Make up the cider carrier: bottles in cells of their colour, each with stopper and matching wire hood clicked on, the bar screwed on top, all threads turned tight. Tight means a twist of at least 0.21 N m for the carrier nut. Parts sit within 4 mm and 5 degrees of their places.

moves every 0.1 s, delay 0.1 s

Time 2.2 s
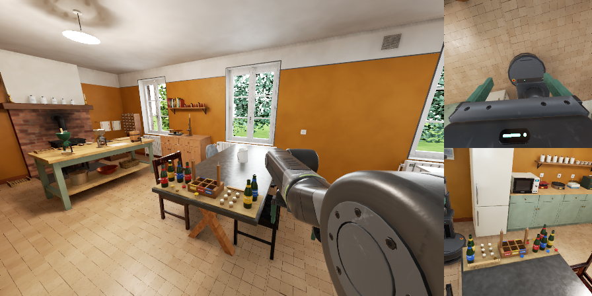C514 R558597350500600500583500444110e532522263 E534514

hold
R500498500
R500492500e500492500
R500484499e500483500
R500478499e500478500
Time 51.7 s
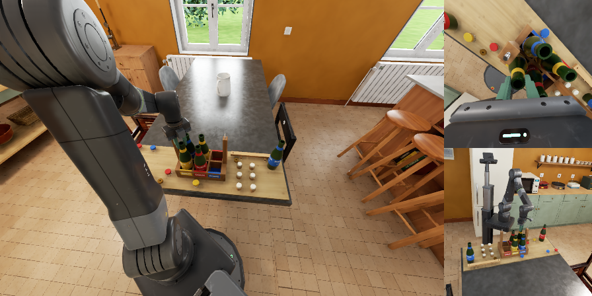C548 R452634368500600500577500563028e450513298 E451548

R500506498
hold
hold
hold
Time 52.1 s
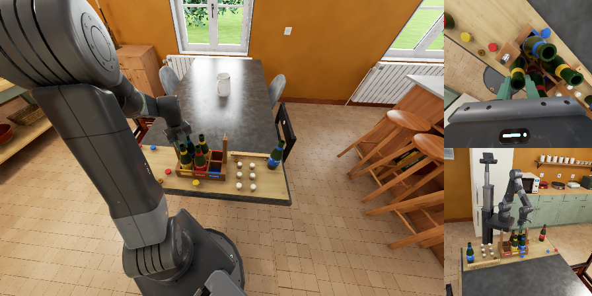C548 R452636368500600500577500563028e449514301 E451548

R500501499500500500528
hold
hold
hold
hold
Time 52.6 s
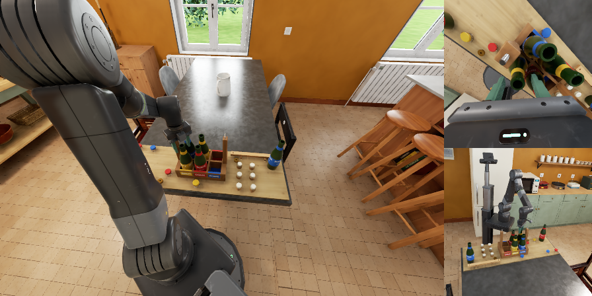C548 R452637368500600500577500563056e449514301 E451548

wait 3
R499485499
R496471498500501500500
R485467495500505500500
R472470492500509500500
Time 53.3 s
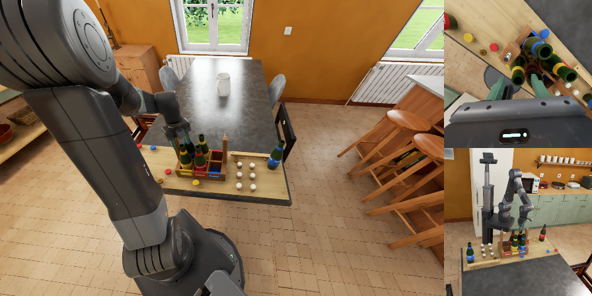C548 R451631368500600500578500563056e450512297 E451548

R460476489500513500500
R453481488500516500500
R449484489500516500500
R448487490500516501500
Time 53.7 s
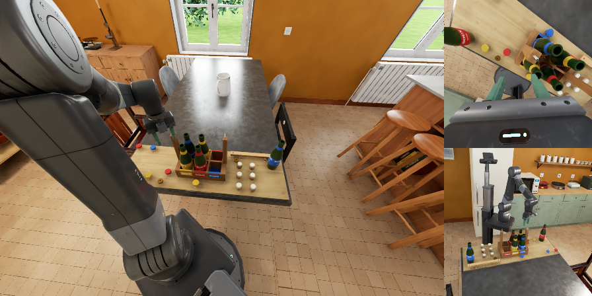C548 R435620364500600500588500547056e448510288 E451548

R447492492499517501500
R447496494499517501500
R446502496500517500500
R446507497500517500500
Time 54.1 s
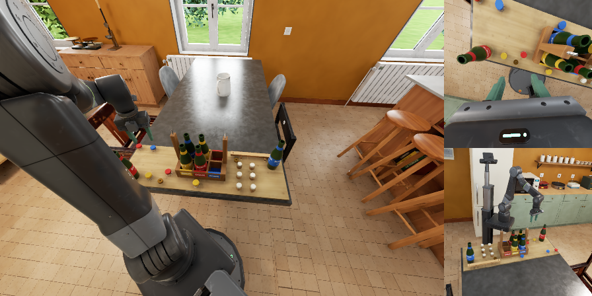C548 R409616360500600500598500521056e440511287 E451548

R447511497500517501500
R449515498500516501500
R450519498500513501500
R454522498500509501500
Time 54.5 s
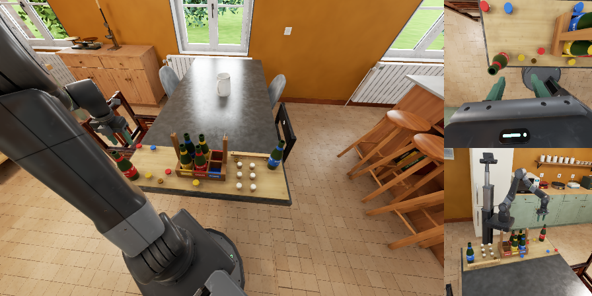C548 R386621359501600500600499496056e427516294 E451548

R466523498
R479521498
R491513499
hold
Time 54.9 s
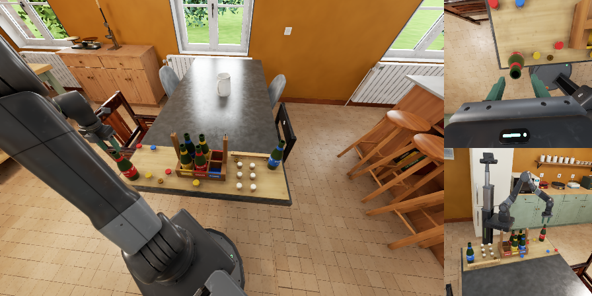C548 R374630358501600500600499490056e420520297 E451548

hold
hold
hold
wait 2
R502499499
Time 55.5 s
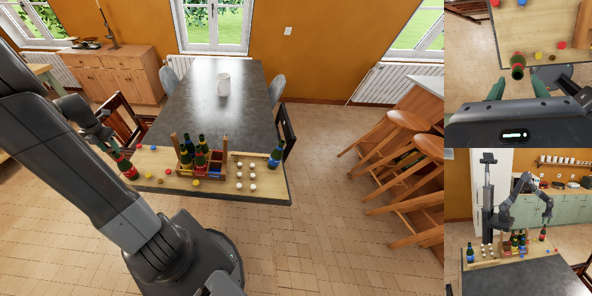C548 R373631359500600500600500490056e419520298 E451548

hold
hold
hold
R500509501
R500518502
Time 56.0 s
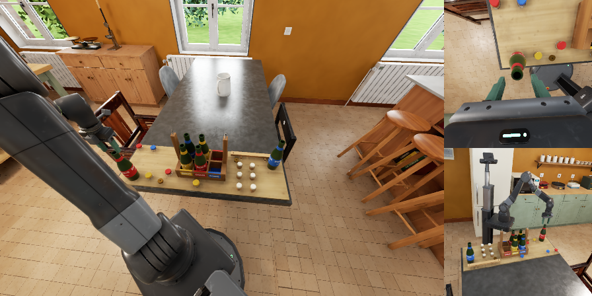C548 R373631359500600500600500490056e419520298 E451548

R500520501
R501516499
R501509499
hold
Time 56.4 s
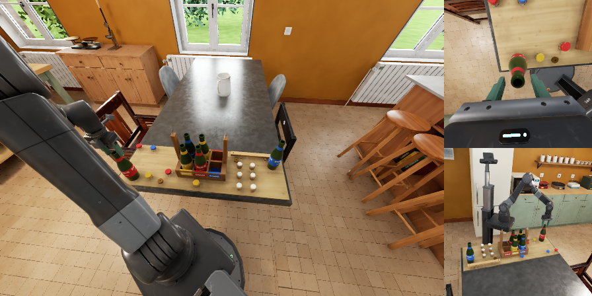C548 R373640359500600500600500490056e415523301 E451548

hold
R500499499500500500460
R500499499500500500460
R501500499500500500460
hold
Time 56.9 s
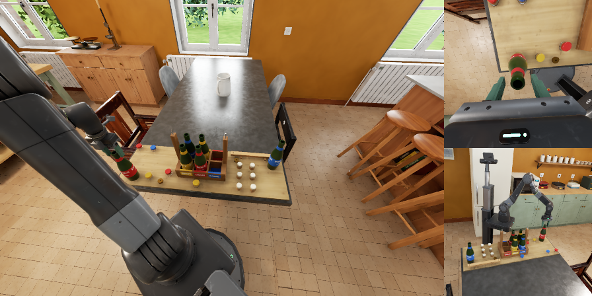C548 R373640359500600500600500490056e415523301 E451548

R501499500500500500473
hold
hold
hold
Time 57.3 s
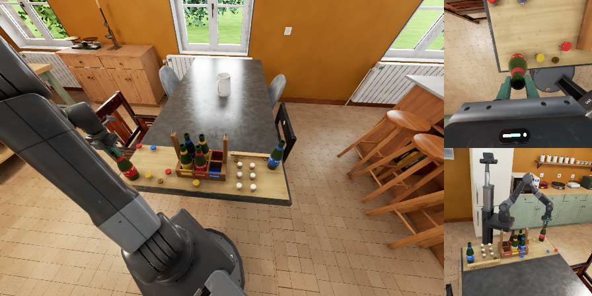C548 R373640359500600499600500490028e415523301 E451548

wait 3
R501483499
R503467499
R513458497
R525456495
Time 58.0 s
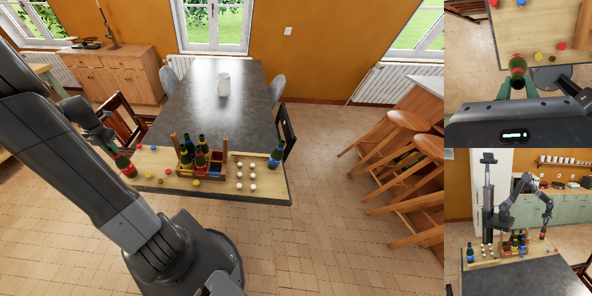C548 R374631359500600500600500491028e418521299 E451548

R535457494500499500500
R540461494500498500500
R541463494500497500500
R542464493500497500500
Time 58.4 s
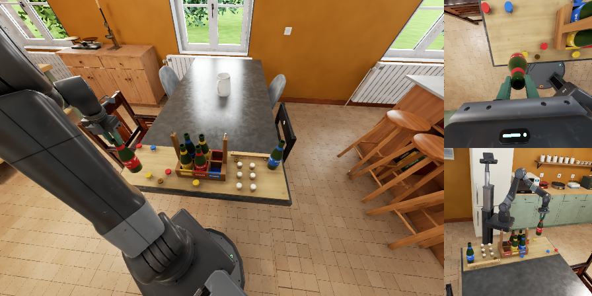C548 R389614357500600500600500493028e432513290 E451548

R543465493500497501500
R543465493500497501500
R543465494501497500500
R544466494501497499500
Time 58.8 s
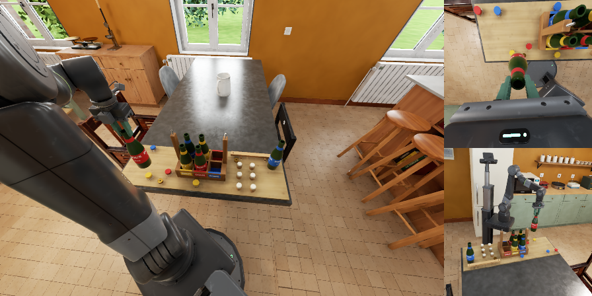C548 R408600354500600500600500497028e446509279 E451548

R545467495500497500500
R545467496500496500500
R546468498500496500500
R547470500500497500500
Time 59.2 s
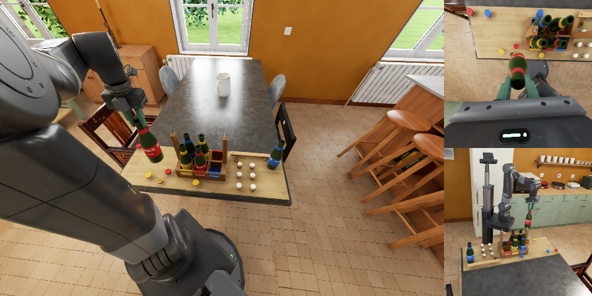C548 R427586352500600500600500503028e455507268 E451548

R548473503500497500500
R549475507500497499500
R549481513500497499500
R549486519500497499500
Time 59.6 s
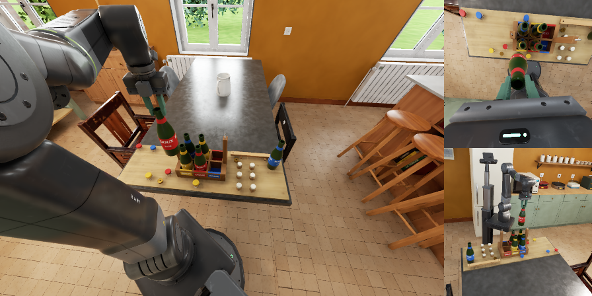C548 R449575355500600500600500507028e458507263 E451548

R549491524500497500500
R548494527501497500500
R546497530501497499500
R544499532500497499500
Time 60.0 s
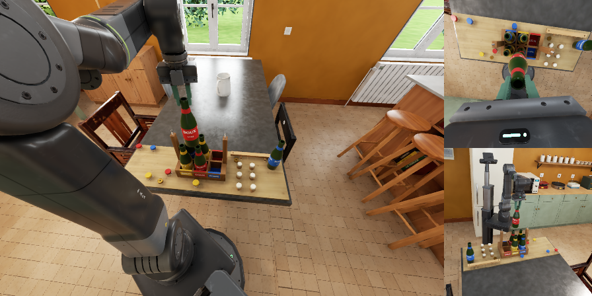C548 R469572365500600500599500512028e457507272 E451548

R539506530500497500500
R534515527500497500500
R527528521
R521540517
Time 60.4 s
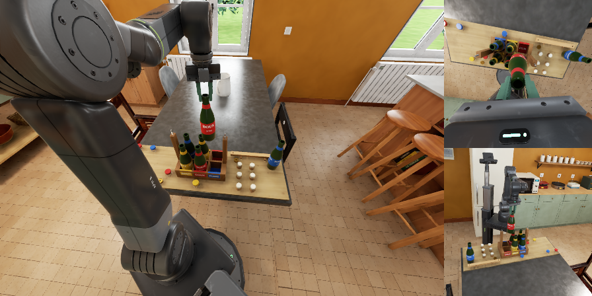C548 R486578378500600500599500516028e459510287 E451548

R515548512
R510551508
R506552504
R503551502
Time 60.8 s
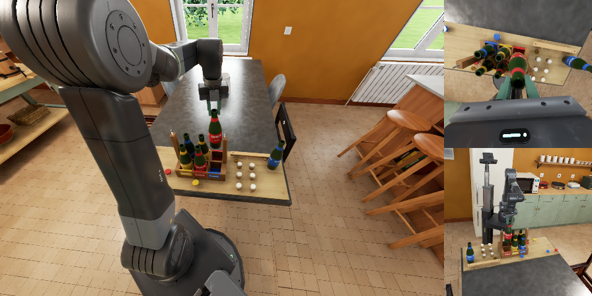C548 R492600382500600500599500516028e462513298 E451548

R501542501
R500531500
R499515499
R499503498
